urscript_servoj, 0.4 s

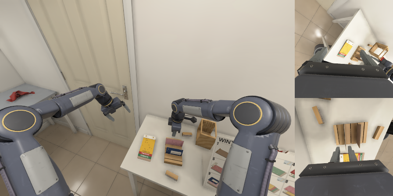R joints -4 37 6 93 -28 56 -53, 500 -166 163, 1 0 -100, -98 19 -1, 26. L joints 20 38 31 77 -17 63 -154, 572 169 243, 11 -41 -91, 24 -87 43, 108. Torso joints 567. Base. Camera 60 0 774, 79 0 -61, 0 -100 0
servoj([-0.0709, 0.6394, 0.1022, 1.6298, -0.4935, 0.9825, -0.9227]) # right
rq_move(195) # right
servoj([0.3430, 0.6717, 0.5487, 1.3399, -0.2996, 1.0972, -2.6909]) # left
rq_move(4) # left
set_torso([0.567])
set_base([0.000, 0.000, 0.0000])

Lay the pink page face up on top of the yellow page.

servoj([-0.0161, 0.6263, 0.0855, 1.6889, -0.5134, 0.9214, -0.9673]) # right
